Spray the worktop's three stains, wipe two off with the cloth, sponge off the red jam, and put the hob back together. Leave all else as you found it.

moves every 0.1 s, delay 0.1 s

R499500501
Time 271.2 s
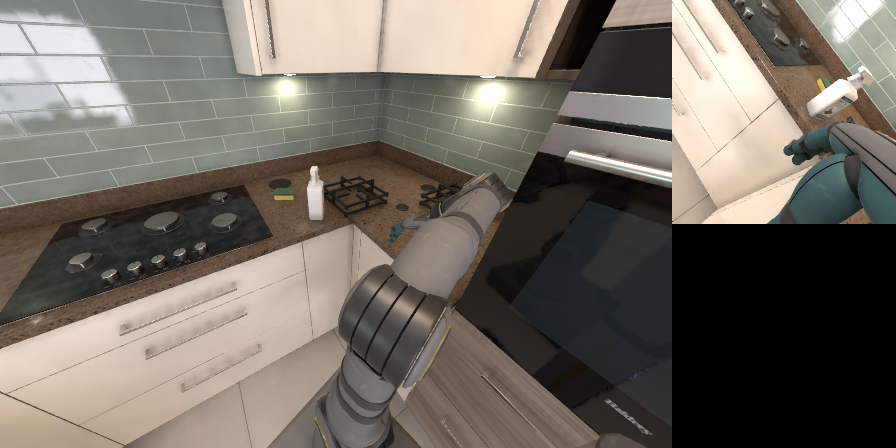C536 R547593353500600500429500571081t513490603i518589604m503590605e515550279 E455536

R499498501
R499492501e500492500
R500483501e500483500
R500473500e500475500
R500466501e499471501
R499465501e499470501
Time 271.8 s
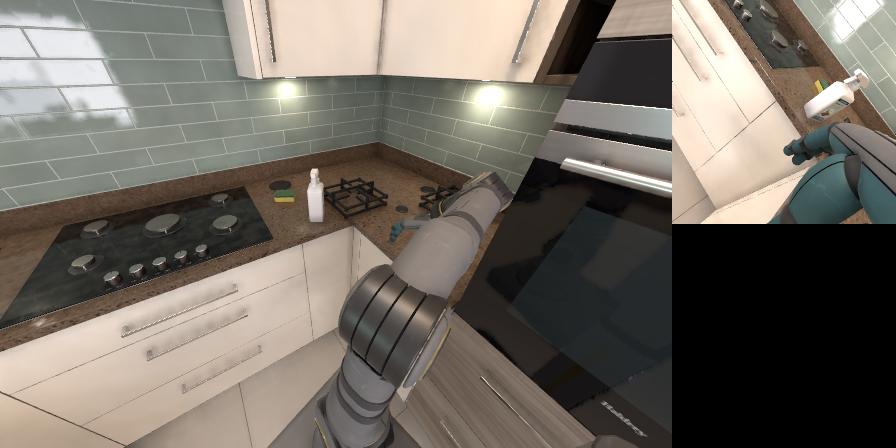C536 R547593353500600500429500571081t513490603i518589604m503590605e515550279 E455536

R499467501e499470501
R499469501e500470500
R500470500e500470500
R500470500e500470500
R499472500e500470500
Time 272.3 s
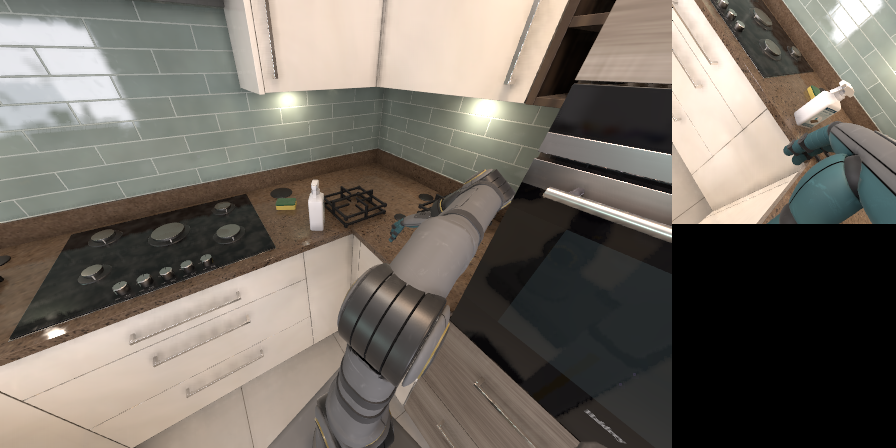C536 R547592353500600500429500571081t513490603i518589604m503590605e515549279 E455536

R499477501e500470499
R499485501e501478499
hold
hold
hold
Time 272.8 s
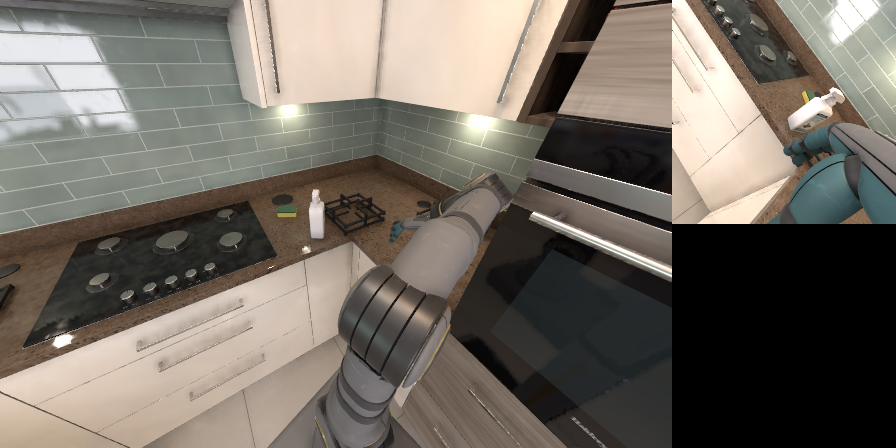C536 R546594353500600500429500570081t513490603i518589604m503590605e515550279 E455536

hold
E495502
E474509
E446519
E423526
E421527
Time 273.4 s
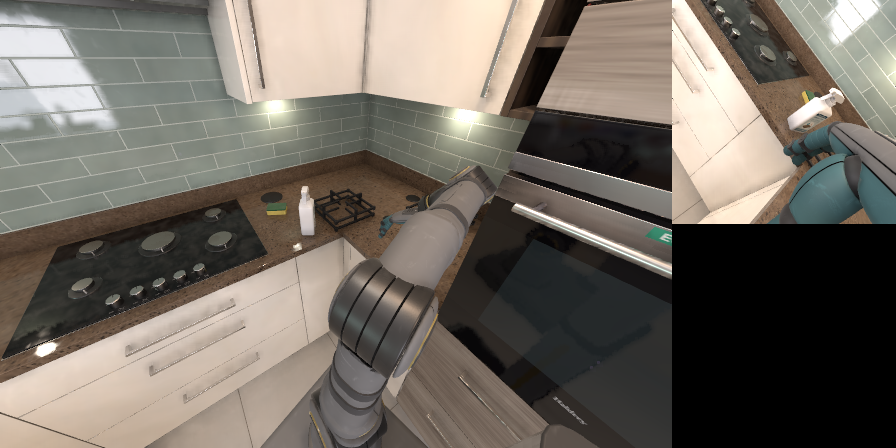C538 R536593357500600500424500565081t513490603i518589604m503590605e511549280 E451537

E441520
hold
hold
hold
hold
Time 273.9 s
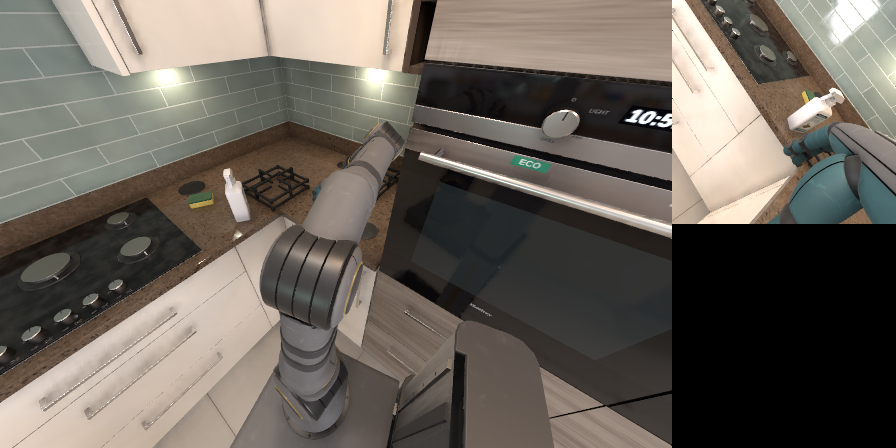C543 R498591362500600500408500540081t513490603i518589604m503590605e495547282 E434543

hold
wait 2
E512500
E537500
E570500
E604500
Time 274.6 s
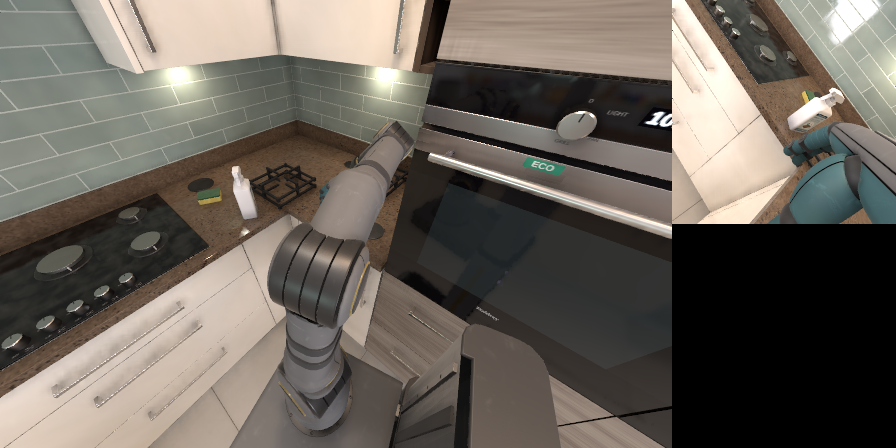C543 R507590362500600500411500547081t513490603i518589604m503590605e499547282 E438543

E630500
E645500
E647500
E635500
E611500
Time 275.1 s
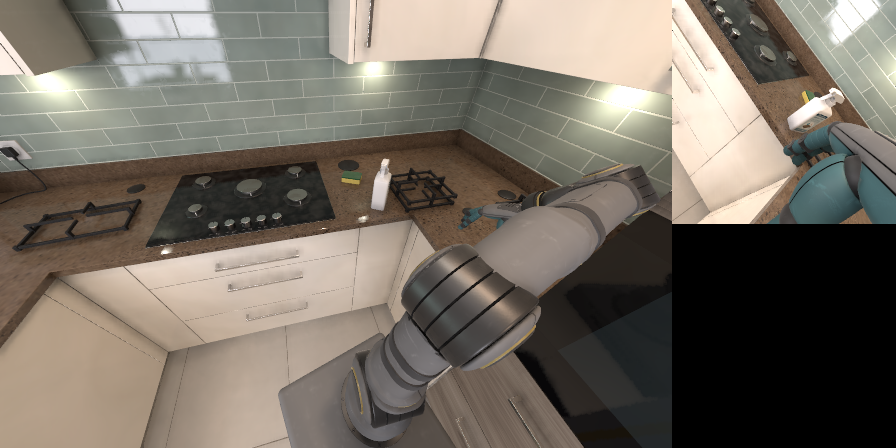C543 R591590329500600500460500592081t513490603i518589604m503590605e534547272 E477543

E577500
hold
hold
hold
hold
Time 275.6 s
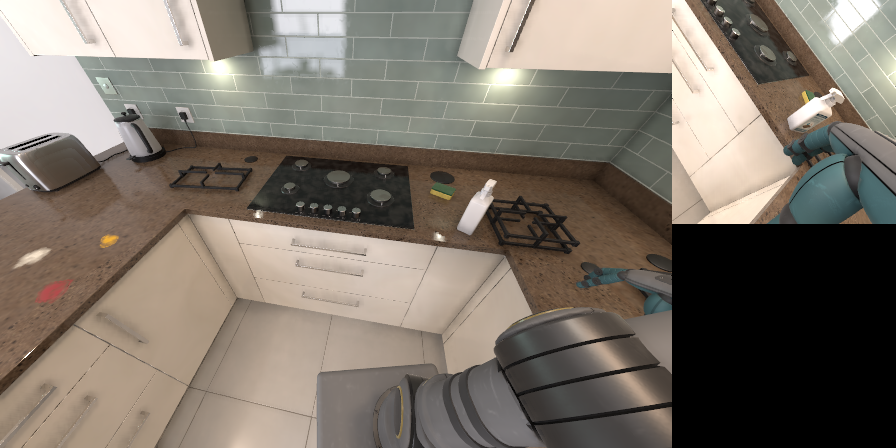C543 R619590294500600500493500600081t513490603i518589604m503590605e547547258 E496543

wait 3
E507500
E528500
E561500
E596500
E625500
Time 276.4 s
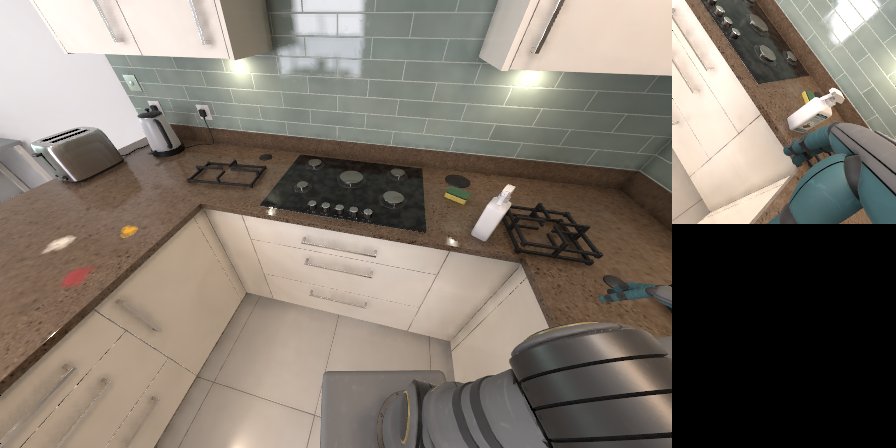C543 R625590282500600500502500600081t513490603i518589604m503590605e549547254 E502543

E642500
E646500
E635500
E612500
E577500
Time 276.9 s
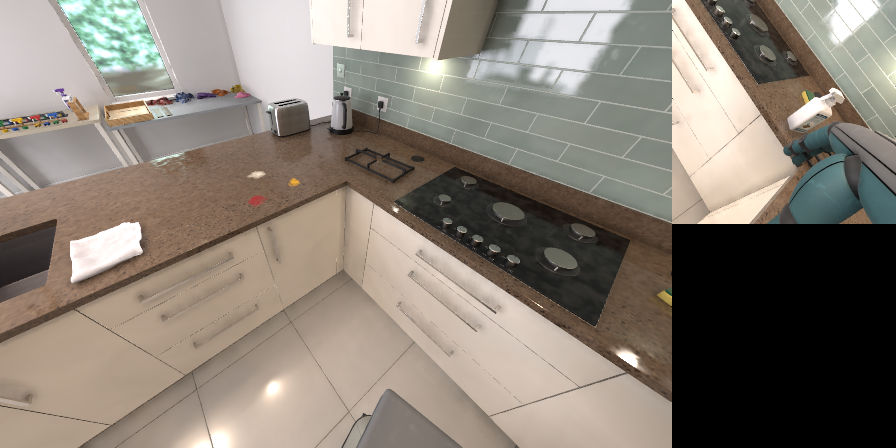C543 R629590183500600500570500571081t513490603i518589604m503590605e555547214 E545543

hold
hold
hold
hold
hold
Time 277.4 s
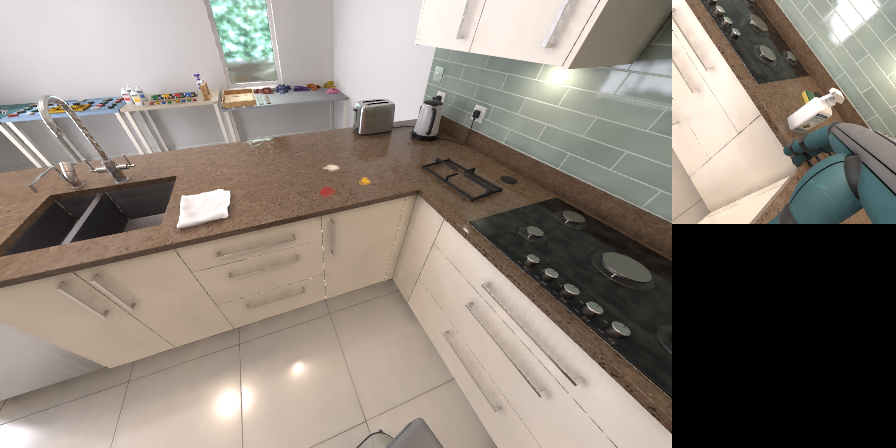C543 R618590158500600500583500556081t513490603i518589604m503590605e551547203 E557543

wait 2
E495500
E478500
E452500
E422500
E393500
E367500
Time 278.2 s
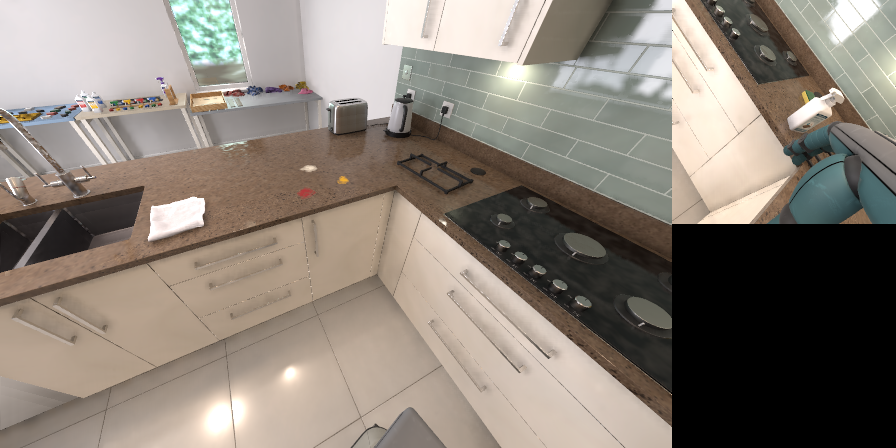C543 R627590176500600500574500568081t513490603i518589604m503590605e554547211 E548543

E347500
E333500
E327500
E328500
E337500
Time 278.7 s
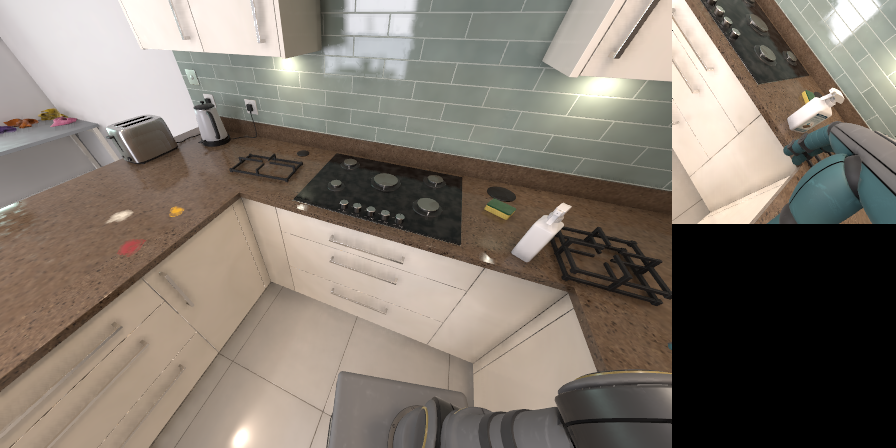C543 R626590278500600500505500600081t513490603i518589604m503590605e550547252 E503543

E353500
E375500
E402500
E433500
hold
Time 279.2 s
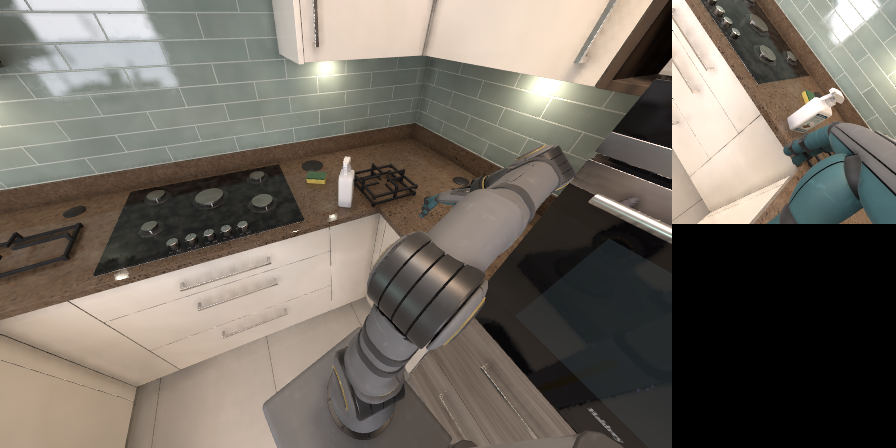C543 R558590350500600500436500577081t513490603i518589604m503590605e520547279 E461543

hold
hold
hold
hold
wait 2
B503500500
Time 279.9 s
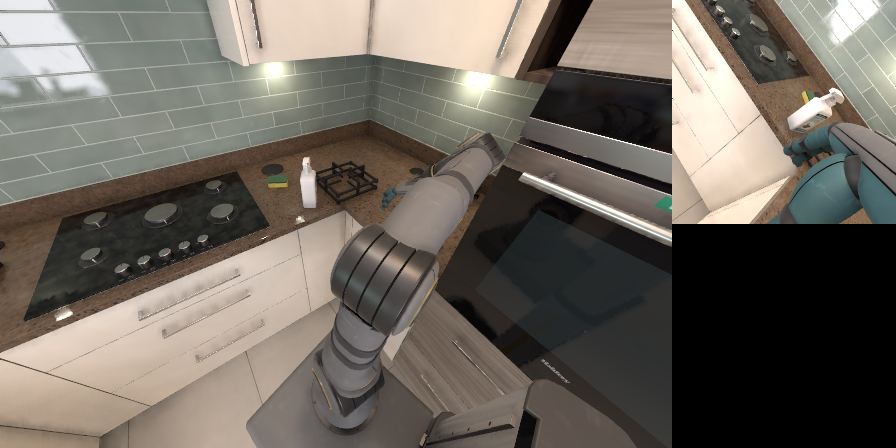C543 R542590356500600500426500568081t513490603i518589604m503590605e513547281 E453543

B513500500
B529500500
B544499500
B554499499
B558499499
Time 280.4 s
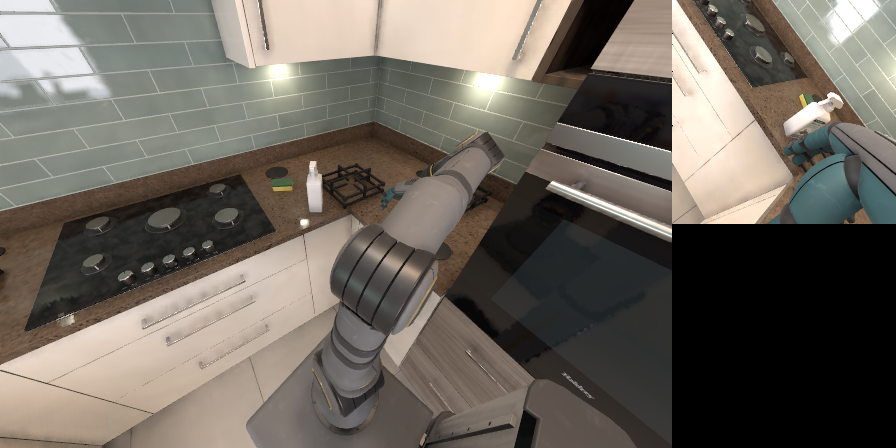C543 R541590357500600500426500568081t513490603i518589604m503590605e515547279 E453543

B557499499
B551499500
R501499500 B540500500
B524500500
hold
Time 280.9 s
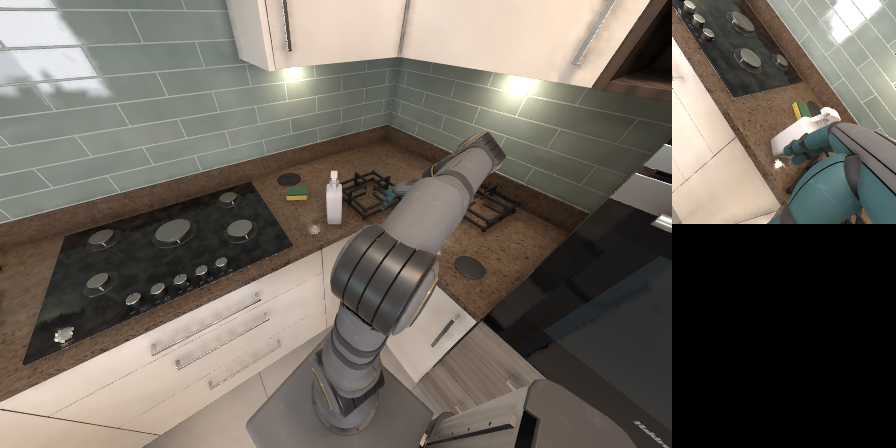C544 R542590356500600500426500568081t513490603i518589604m503590605e514547280 E453543

hold
hold
hold
hold
R497501511495505503500t500504501i500496501m500496500
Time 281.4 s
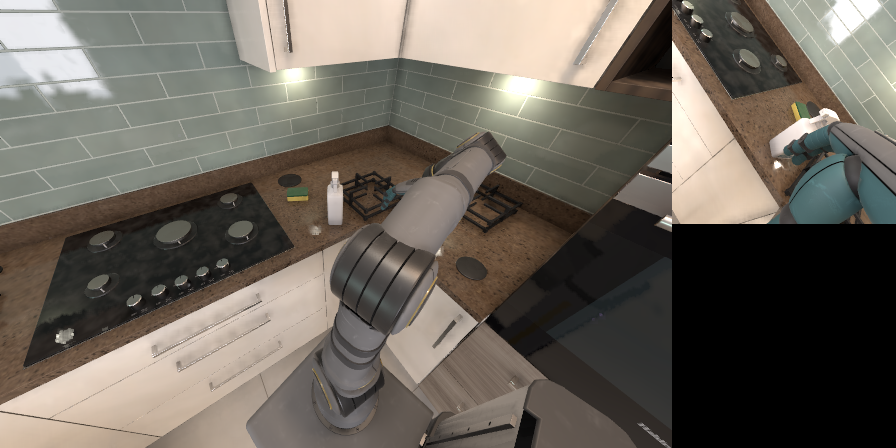C543 R542590356500600500426500568081t513490603i518589604m503590605e513547281 E453543

R495503521490509506500m500495500
R493505530485513509500t500504501i500495501m500495500
R492507535484514511500t500506501i500497501m500499500
R493509535484515513500t500515502i500491502m500497501
R494509535484515514500t500504501i500498500m500498500
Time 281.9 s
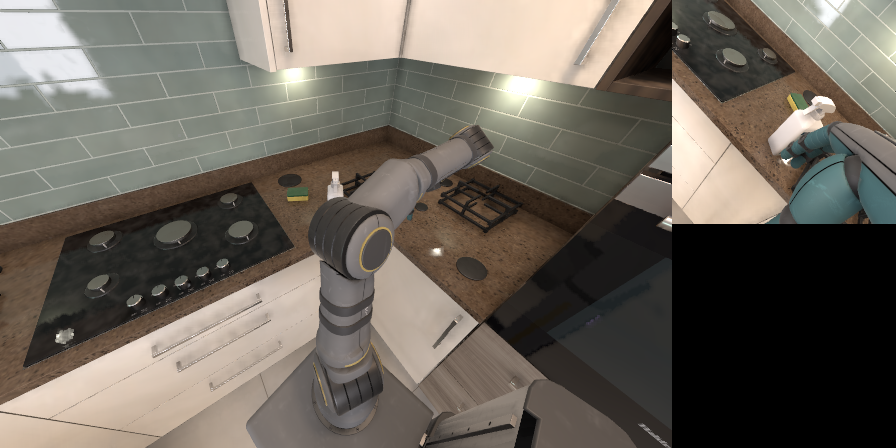C543 R539592365488598485437505578072t513499605i518581606m503584605e505552302 E453543

R494509535484515514500t500509501i500494501m500495500
R494509535485515514500t500493499i500504499m500500499
R494509534486515515500i500504499m500501500
R493509533487516516500e520521526
R493509532487516517500e523520521
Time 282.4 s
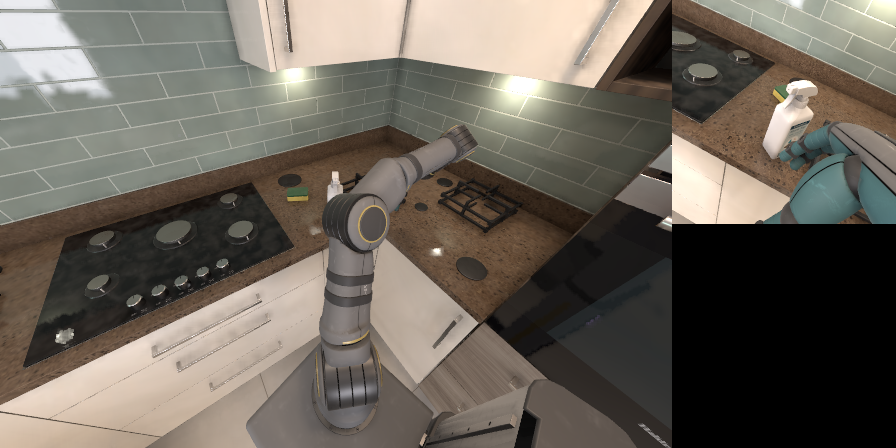C543 R536594376468590471450511586072t513498605i518582606m503583605e509560316 E453543

R493508532488515517500e524519517
R494508532489515517500
R494508533490515517500
R494508532490516518500
R493508532491516519500
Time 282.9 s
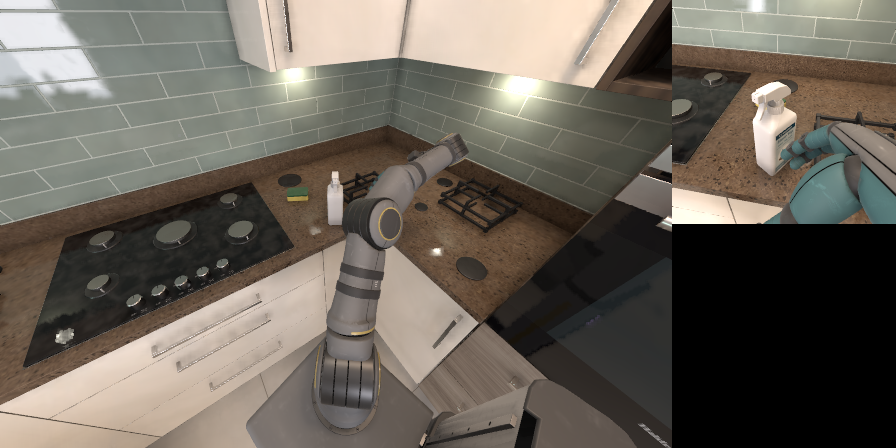C543 R533597390441573466467516593075t513496605i518583606m503583605e519569324 E453543

R493508532491516519500
R493508532492516519500
R493508531493515519500
R493508531494515520500
R493509531495516520500
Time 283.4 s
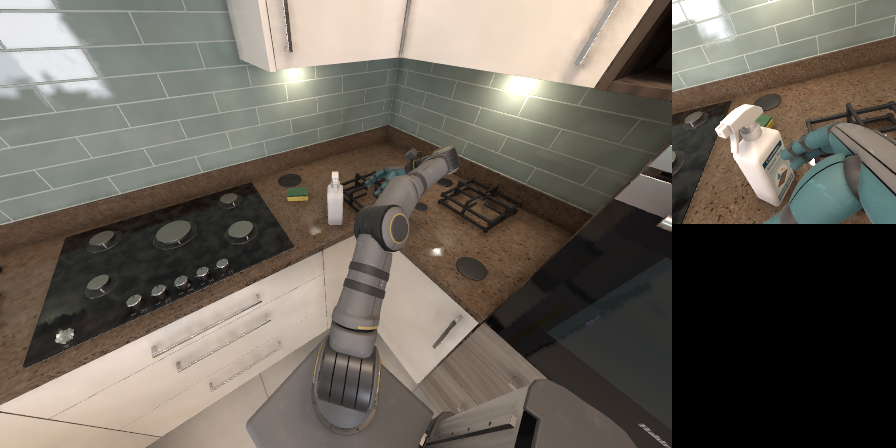C543 R530600402419552474482520596075t513496605i518583606m503583605e524577329 E453543

R493509531495516520500
R492509530496516520500
R492509530497516521500
R492509530498516521500
R492509529498515520500
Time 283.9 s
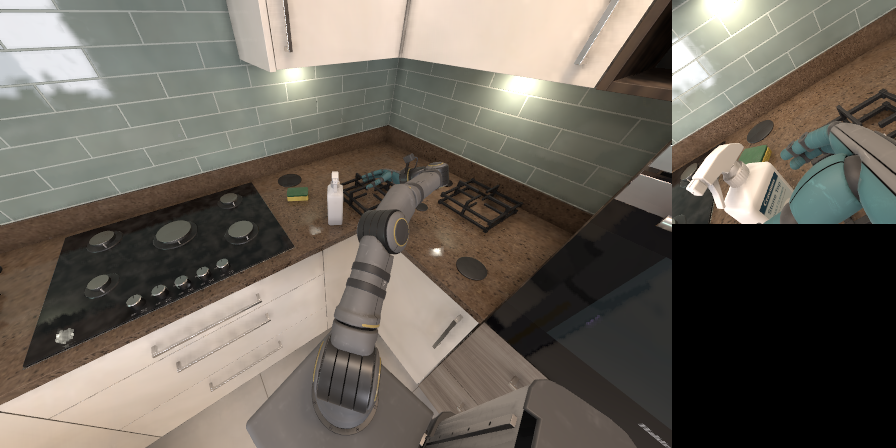C543 R527602413405530488495522597075t513496605i518583606m503583605e525581331 E453543

R494507521499511514500
R496504513
R498502505500503503500
hold
hold
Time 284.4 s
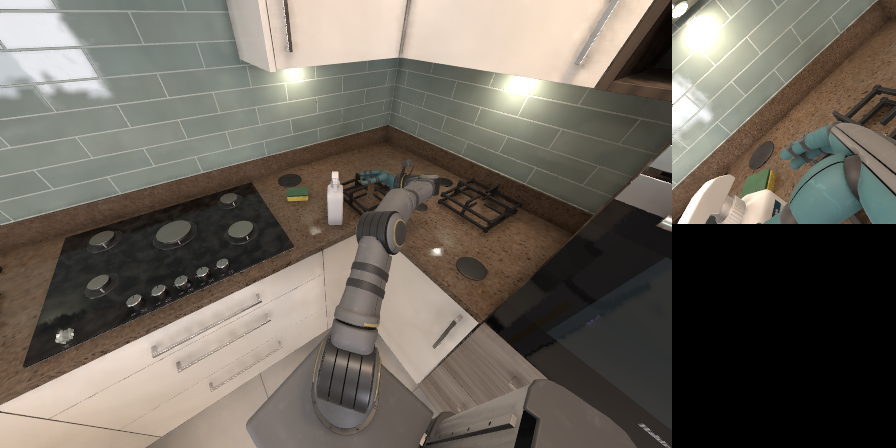C543 R525604420401515499503523597075t513496605i518583606m503583605e525583332 E453543

hold
hold
hold
R499499500
hold
R498499500
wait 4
R485502500500499500500
R470504499
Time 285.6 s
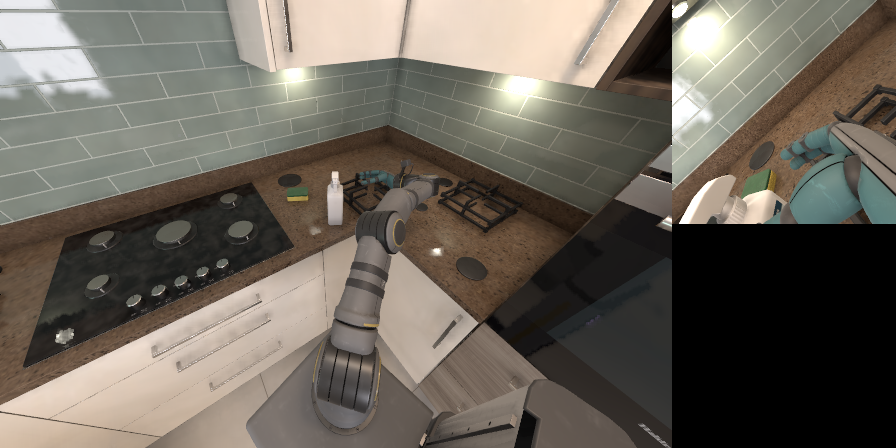C543 R525604420401515499503523597075t513496605i518583606m503583605e524582332 E453543

R458506499
R454506498500499500500e470483497
R457506498
R460505499
R464505499
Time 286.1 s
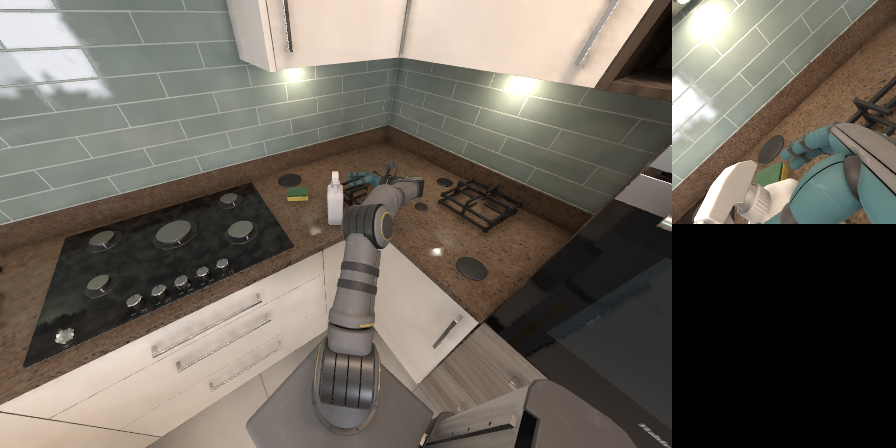C543 R511606419401515498501523597075t513496605i518583606m503583605e516577331 E453543

R467504499
R476504499
hold
R494501500
hold
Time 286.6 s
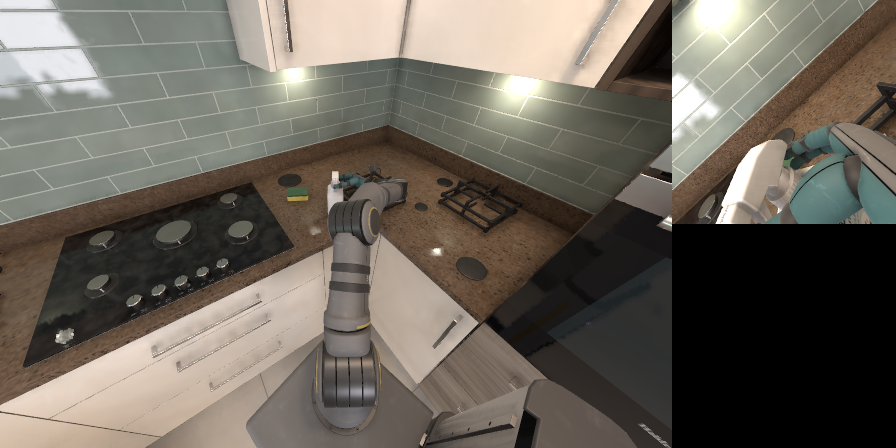C543 R500608419401515498501523597075t513496605i518583606m503583605e510573329 E453543

hold
R499500501t500501500i500498500m500498500
R498500501500499500500t500503500i500496500m500495500
Ri500496500
R499500501t500503500i500496500m500495500
Rt500503500i500496500m500495500
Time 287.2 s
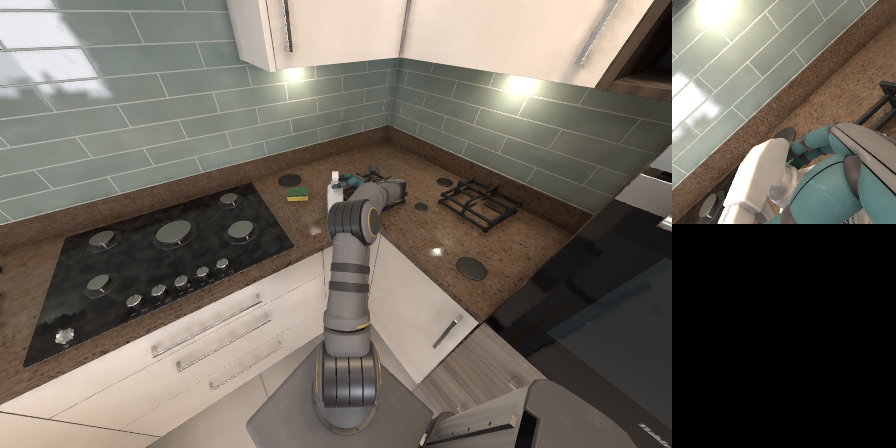C543 R500608419401515497501523597068t513498605i518579606m504579605e509573329 E453543

Ri500496500m500495500
Rt500502500i500496500m500495500
Rt500502500i500496500m500495500
Ri500496500m500495500
Ri500496500m500500499
Rt500502500i500496500m500501500
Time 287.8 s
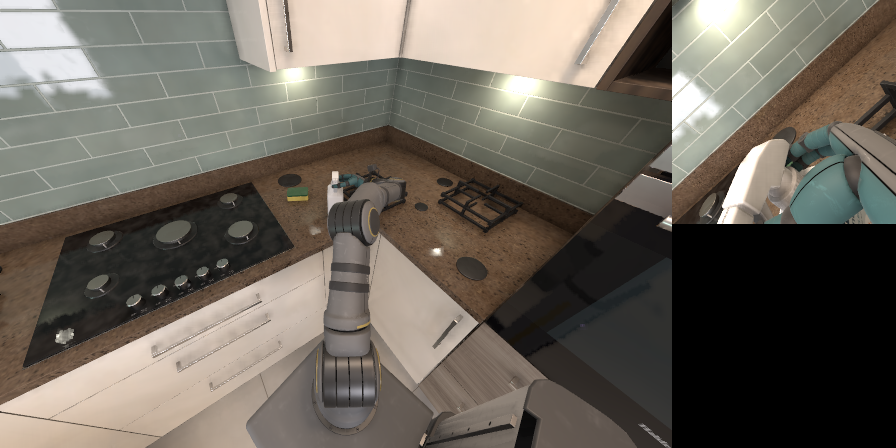C543 R500608419401515497500523597057t513503605i518572606m504572606e510574329 E453543

R499498500i500496500
R500490500t500502499i500496500
R500480500i500501500
R500472499t500503500
R500469499t501502500i501498499m500499499
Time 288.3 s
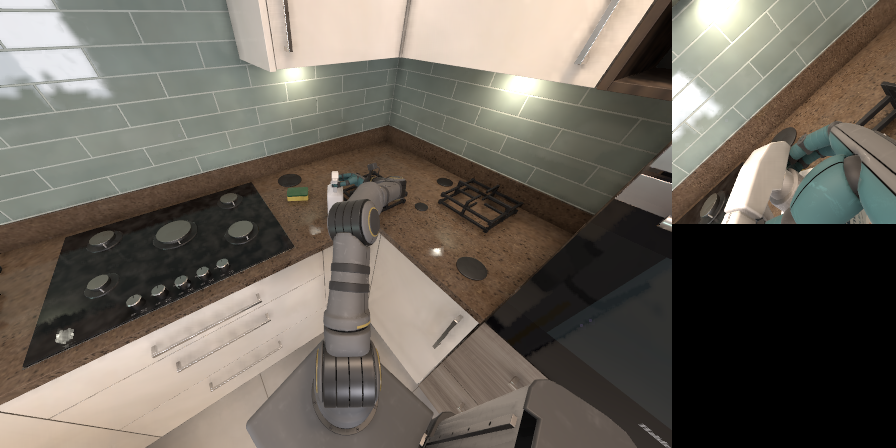C543 R500606419401515497500524597053t512505604i517568606m504573606e510573329 E453543

R499475499t501505500i500494499m500497499
Rt501509500i500492499m500496499
R499492500
Rt502511500i501492500m500494500
hold
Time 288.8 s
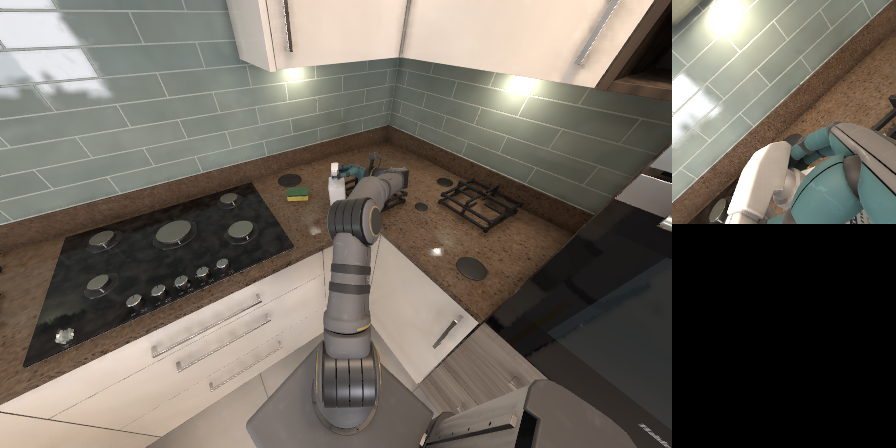C543 R500598419401515497500524597049t511508605i517566605m504572605e510571327 E453543

hold
Rt502511499
hold
hold
hold
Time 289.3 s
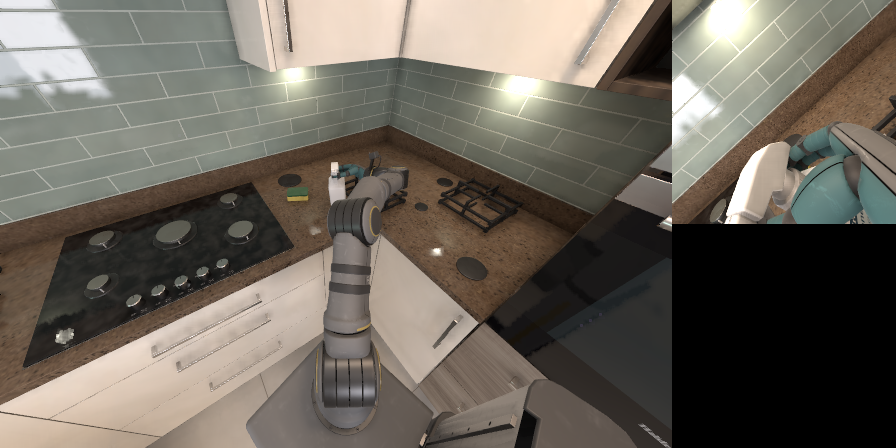C543 R500598419401514497500524597048t512507605i517564605m504571605e510571327 E453543

hold
hold
hold
hold
R500488500
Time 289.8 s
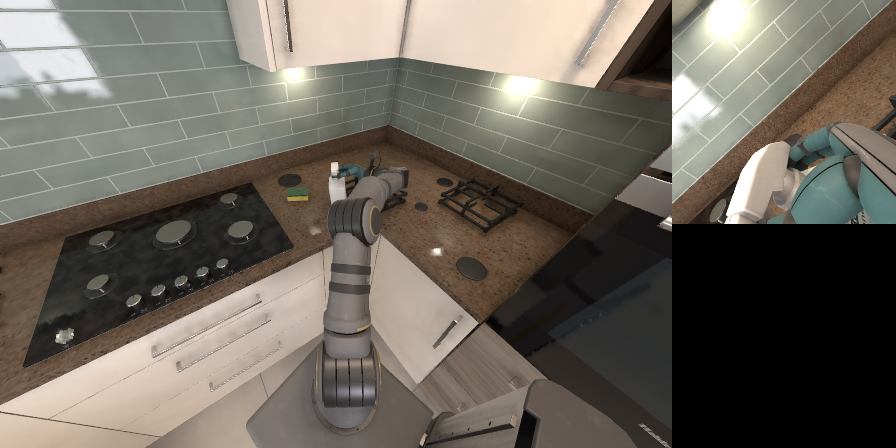C543 R500598419401514497500524597048t512507605i517564605m504571605e510571327 E453543

R500478500
R500470499
R500470499
R499477499
hold
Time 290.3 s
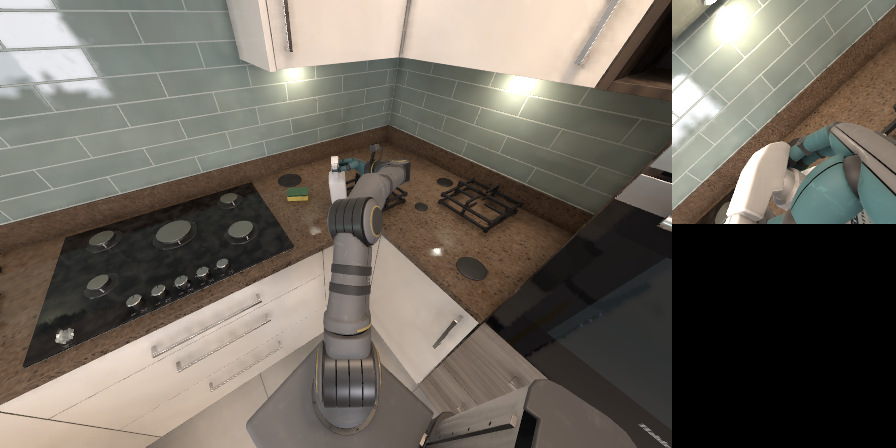C543 R500591419401515497500524597048t512507604i517564605m504571605e510569326 E453543

hold
hold
R500498500
hold
hold
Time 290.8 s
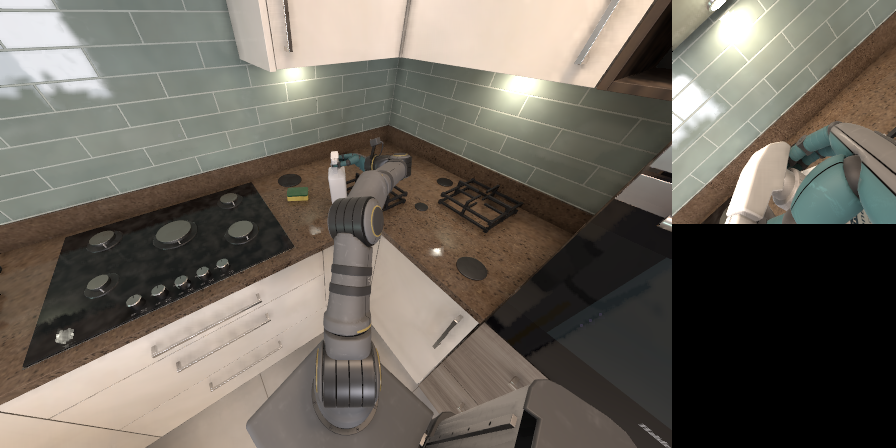C543 R500588419401515497500524597048t512507604i517564605m504571605e510569325 E453543

hold
hold
E502500
E514500
E537500
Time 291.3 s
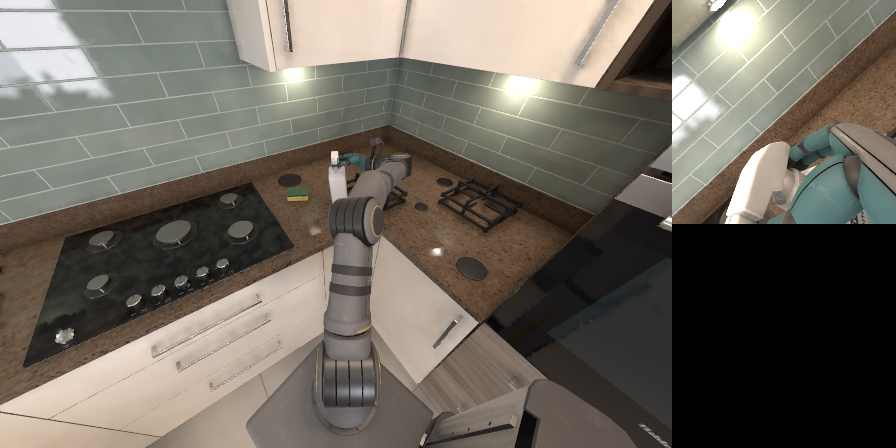C543 R500588419401514497501524597048t512507604i517564605m504571605e510569325 E453543

E568500
E600500
E628500
E650500
E663500
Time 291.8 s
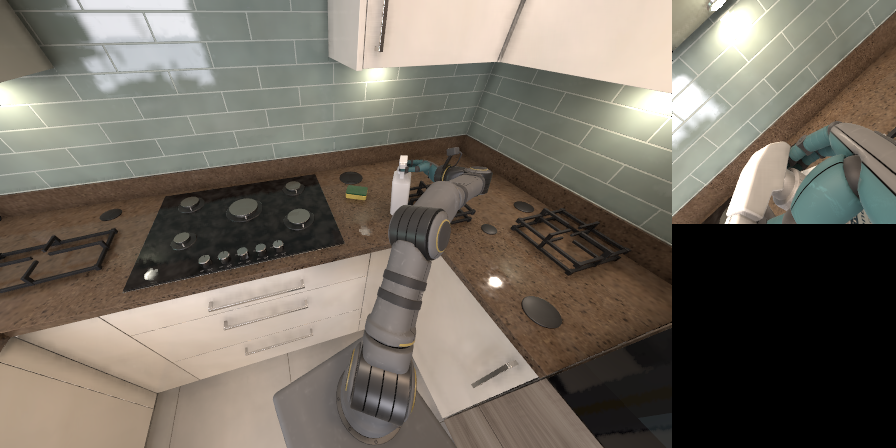C543 R567588408406514532535524591048t512507604i517564605m504571605e544569316 E474543

E668500
E663500
E650500
E628500
E599500
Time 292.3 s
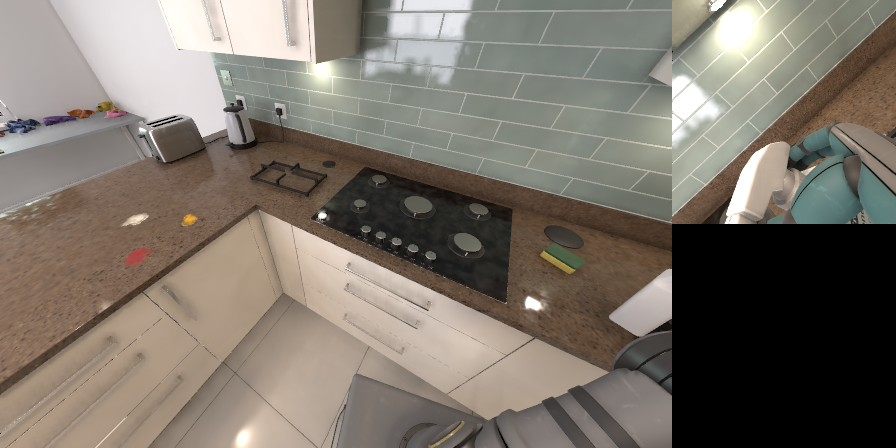C543 R680588298462514591591524535048t512507604i517564605m504571605e596569254 E522543

E565500
hold
hold
hold
hold
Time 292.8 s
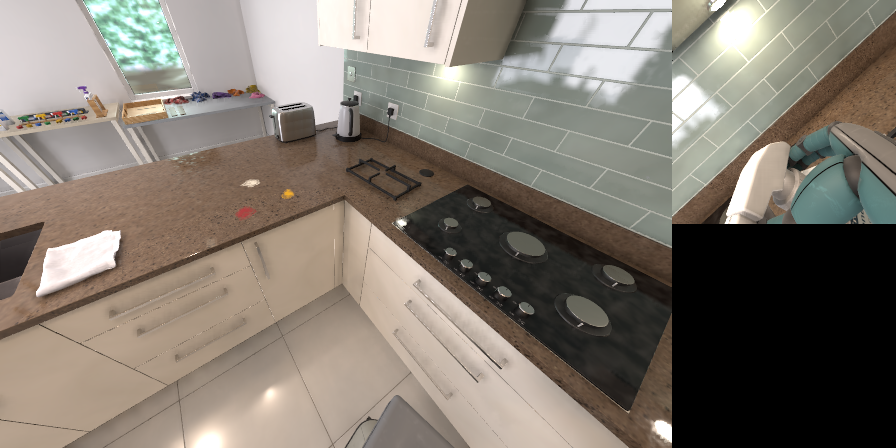C543 R694588230496514599597524500048t512507604i517564605m504571605e600569219 E543543

hold
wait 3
Rt503511499 B500501500
B500502499
B501504499
B502505499
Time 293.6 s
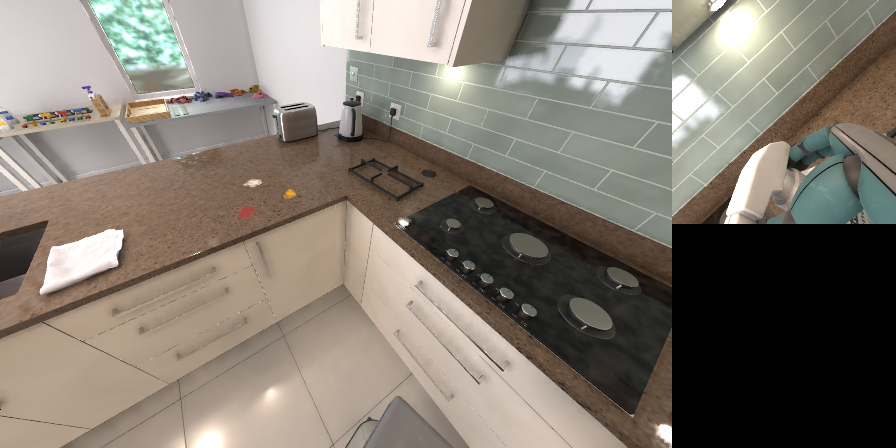C543 R694588230497514599597524500048t512507604i517564605m504570605e600569219 E543543

B502506499
B502507498
B502508498
B502508498
B502509498
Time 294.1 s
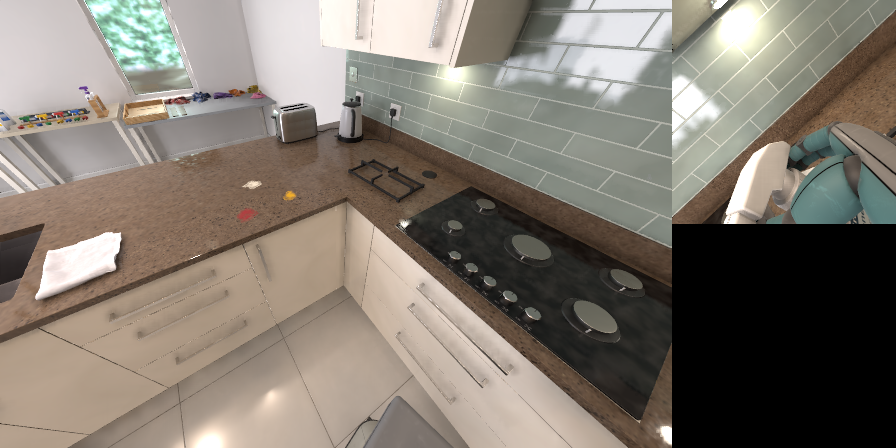C543 R694588230497514599597524500048t512507604i517564605m504570605e600569218 E543543

B503510497
B503510497
B503510497
B503511498
B503511498
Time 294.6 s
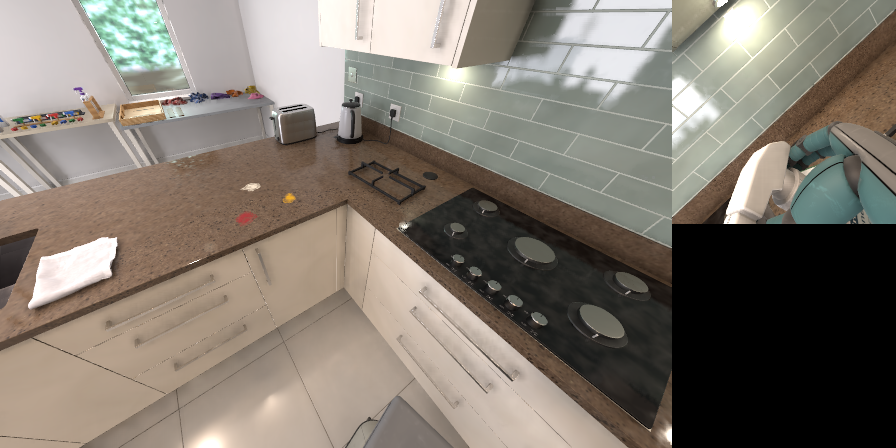C543 R694588230497514599597524500048t512507604i517564605m504570605e600569218 E543543

B503511497
B503510497
B503510497
B503509498
Rt501511499 B503509498
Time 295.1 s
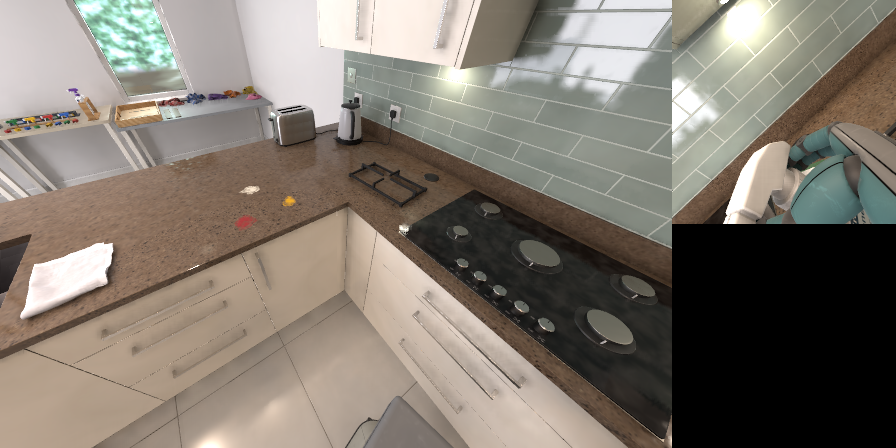C543 R694588229497514599597524500048t513507604i517564605m504570605e600569219 E543543

B502508498
B502508498
B502507498
B502506499
B501504499
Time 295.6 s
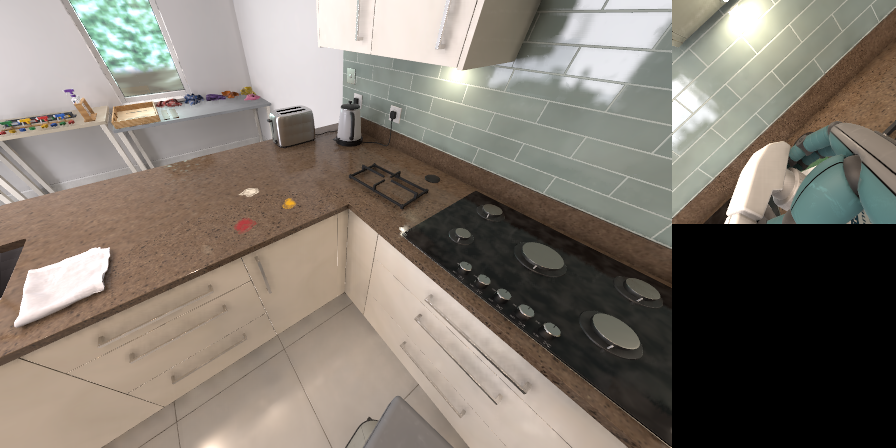C543 R694588229497515599597524500048t512507604i517564605m504570605e600569218 E543543

B501503499
hold
hold
B500501500
hold
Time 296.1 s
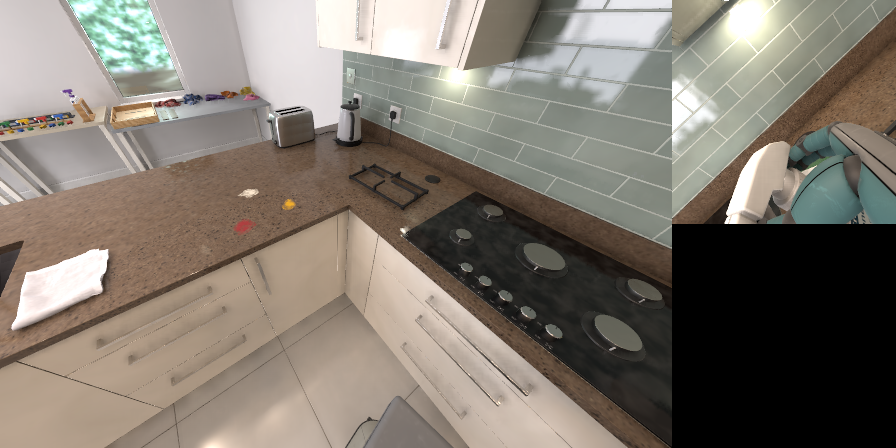C543 R694588230497514599597524500048t512507604i517564605m504571605e600569219 E543543

B501503499
B501504499
B501506499
B502506499
B502507498
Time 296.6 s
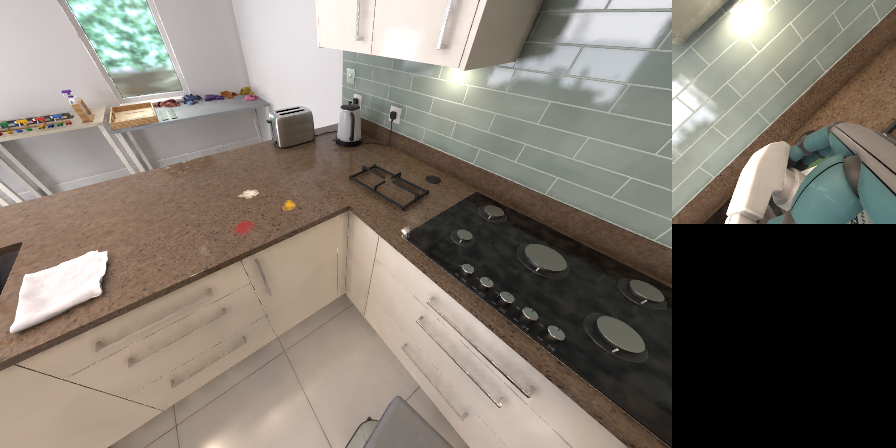C543 R694588230497514599597524500048t512507604i517564605m504571605e600569218 E543543

B502508498
B502509498
B503510497
B503510497
B503510497
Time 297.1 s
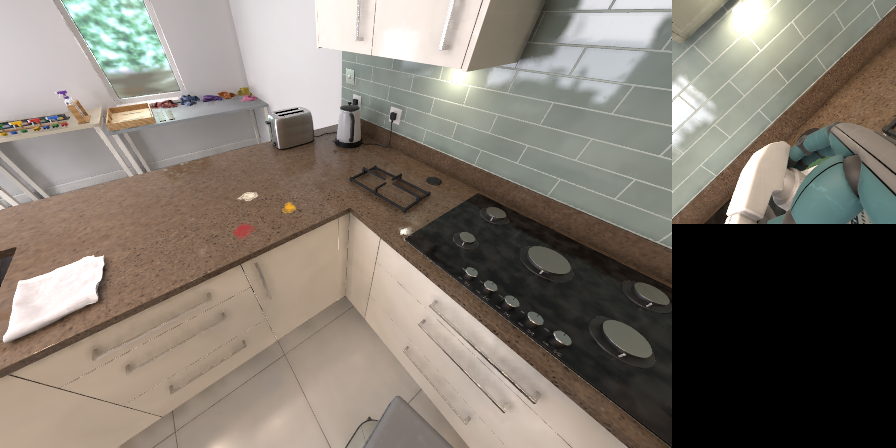C543 R694588230497514599597524500048t512507604i517564605m504571605e600569218 E543543

B503510498
B503511497
B503511497
B503511497
B503510498
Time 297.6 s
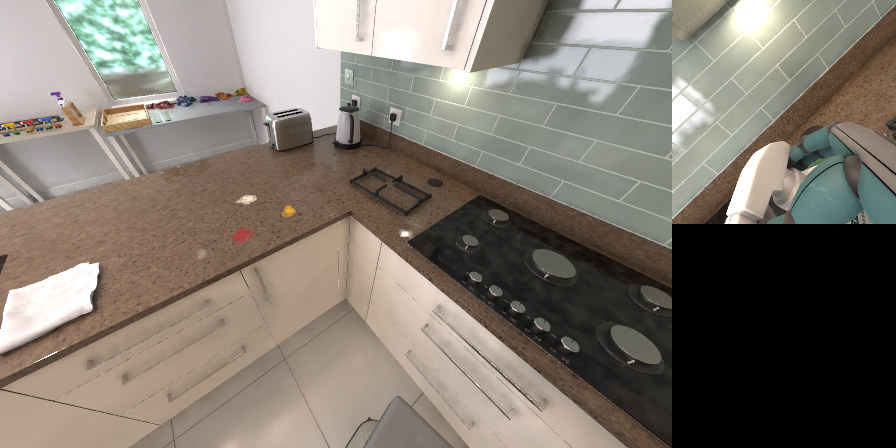C543 R694588229497514599597523500048t512507604i517564605m504571605e600569218 E543543

B503510498
B503509498
B502508498
B502508498
B502507498
